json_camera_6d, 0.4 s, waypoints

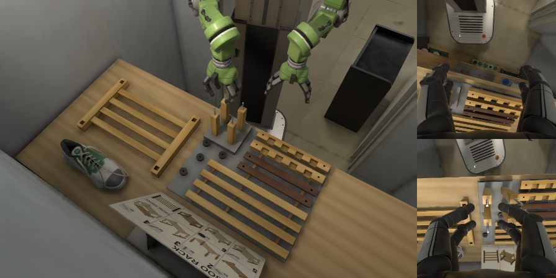R 48 -154 1008, 5 49 87, 83 46 -30, 41, tips 18 -28 146, 18 29 146, -18 29 146, -18 -29 146. L 292 -172 1099, 5 49 87, 96 23 -18, 126, tips 18 74 147, 18 -74 147, -18 -74 147, -18 74 147. Base. Camera 1024, -4 -49 -87
{"right": {"position": [0.048, -0.154, 1.008], "rotation": [0.552, -0.739, 0.387, 0.833, 0.463, -0.304], "gripper": 0.041, "thumb": [0.018, -0.028, 0.146], "index": [0.018, 0.029, 0.146], "middle": [-0.018, 0.029, 0.146], "ring": [-0.018, -0.029, 0.146]}, "left": {"position": [0.292, -0.172, 1.099], "rotation": [0.290, -0.838, 0.462, 0.956, 0.231, -0.181], "gripper": 0.126, "thumb": [0.018, 0.074, 0.147], "index": [0.018, -0.074, 0.147], "middle": [-0.018, -0.074, 0.147], "ring": [-0.018, 0.074, 0.147]}, "base": [0.000, 0.000, 0.000]}

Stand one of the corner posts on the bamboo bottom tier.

{"right": {"position": [0.051, -0.104, 1.088], "rotation": [0.545, -0.739, 0.397, 0.838, 0.456, -0.301], "gripper": 0.042, "thumb": [0.018, -0.029, 0.146], "index": [0.018, 0.029, 0.146], "middle": [-0.018, 0.029, 0.146], "ring": [-0.018, -0.029, 0.146]}, "left": {"position": [0.292, -0.172, 1.099], "rotation": [0.290, -0.838, 0.463, 0.956, 0.231, -0.181], "gripper": 0.126, "thumb": [0.018, 0.074, 0.147], "index": [0.018, -0.074, 0.147], "middle": [-0.018, -0.074, 0.147], "ring": [-0.018, 0.074, 0.147]}, "base": [0.000, 0.000, 0.000]}
